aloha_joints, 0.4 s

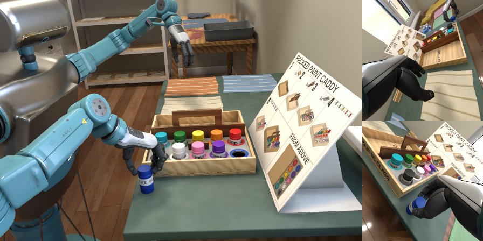R joints 105 53 -81 134 66 -71 60, 478 -114 67, -4 9 -99, 89 46 0, 32, tips 15 20 125, 22 67 126, 4 68 126. L joints 128 82 -80 95 114 -87 -27, 493 412 204, 0 0 -100, -68 73 0, 54, tips 15 -12 124, 22 -81 126, 4 -81 126. Torso joints 136. Base. Camera 719 -767 518, -19 89 -42, 98 17 -7
[2.230, 1.428, -1.401, 1.666, 1.997, -1.516, -0.473, 0.56, 0.015, -0.012, 0.124, 0.022, -0.081, 0.126, 0.004, -0.081, 0.126, 1.831, 0.918, -1.407, 2.344, 1.149, -1.236, 1.042, 0.34, 0.015, 0.020, 0.125, 0.022, 0.067, 0.126, 0.004, 0.068, 0.126, 0.136, 0.000, 0.000, 0.000]

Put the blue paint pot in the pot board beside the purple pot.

[2.230, 1.428, -1.401, 1.666, 1.997, -1.516, -0.473, 0.56, 0.015, -0.012, 0.124, 0.022, -0.080, 0.126, 0.004, -0.081, 0.126, 1.830, 0.918, -1.408, 2.344, 1.149, -1.236, 1.042, 0.15, 0.016, 0.038, 0.121, 0.021, 0.056, 0.123, 0.004, 0.065, 0.124, 0.136, 0.000, 0.000, 0.000]
